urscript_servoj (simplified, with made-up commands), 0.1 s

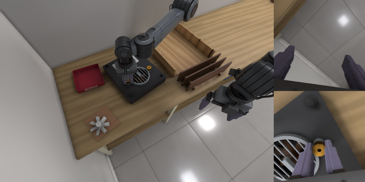R joints 8 1 16 81 44 -88 79, 425 -404 81, 0 0 -100, 65 -76 0, 24. L joints 14 -8 -28 83 -2 -99 31, 463 6 162, 0 0 -100, 0 100 0, 94. Torso joints 639. Base. Camera 764 -181 628, -46 -23 -85, -43 90 -1
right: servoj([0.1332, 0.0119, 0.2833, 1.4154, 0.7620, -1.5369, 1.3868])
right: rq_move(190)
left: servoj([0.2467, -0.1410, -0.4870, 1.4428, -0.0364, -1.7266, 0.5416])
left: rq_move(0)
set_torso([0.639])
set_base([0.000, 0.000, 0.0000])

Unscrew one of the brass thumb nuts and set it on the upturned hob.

right: servoj([0.0981, 0.0194, 0.3055, 1.4549, 0.5191, -1.5527, 1.0855])
right: rq_move(255)
set_base([0.000, 0.000, -0.0003])
